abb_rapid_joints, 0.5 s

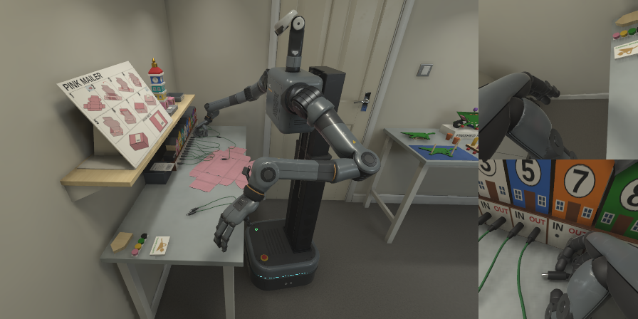R joints 9 62 -17 55 112 -47 -26, 491 -565 -1, 2 47 -88, 98 -17 -7, 14, tips 17 25 107, 26 68 109, 6 44 74, -13 40 66. L joints -36 49 23 127 35 -65 37, 385 525 174, 0 0 -100, -88 -47 0, 96, tips 17 13 122, 29 -106 123, 6 -107 125, -18 -107 121. Torso joints 735. Base. Camera 446 1035 743, -13 -85 -51, -99 15 0
T_ROB_R: MoveAbsJ [8.8,61.5,-16.5,54.8,112.3,-46.5,-26.3], vmax, fine, tool0;
T_ROB_R: g_MoveTo 14.2;
T_ROB_R: Set_thumb [17.1,25.2,107.4];
T_ROB_R: Set_index [25.9,67.6,109.0];
T_ROB_R: Set_middle [5.6,44.1,74.4];
T_ROB_R: Set_ring [-13.1,39.9,66.5];
T_ROB_L: MoveAbsJ [-35.7,49.3,22.8,127.3,34.8,-65.1,36.9], vmax, fine, tool0;
T_ROB_L: g_MoveTo 96.0;
T_ROB_L: Set_thumb [16.9,12.6,122.0];
T_ROB_L: Set_index [29.1,-106.0,123.5];
T_ROB_L: Set_middle [5.6,-106.9,124.6];
T_ROB_L: Set_ring [-18.0,-107.0,121.0];
Set_torso [734.7];
Set_base [0.0,0.0,0.0];

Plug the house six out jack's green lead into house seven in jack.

T_ROB_R: MoveAbsJ [9.5,61.1,-16.7,53.7,112.2,-47.2,-26.5], vmax, fine, tool0;
T_ROB_R: g_MoveTo 5.9;
T_ROB_R: Set_thumb [17.1,30.2,107.4];
T_ROB_R: Set_index [24.6,60.1,109.0];
T_ROB_R: Set_middle [5.6,43.6,74.3];
T_ROB_R: Set_ring [-13.1,40.1,67.2];
T_ROB_L: MoveAbsJ [-35.6,49.4,22.7,127.3,34.7,-65.3,37.0], vmax, fine, tool0;
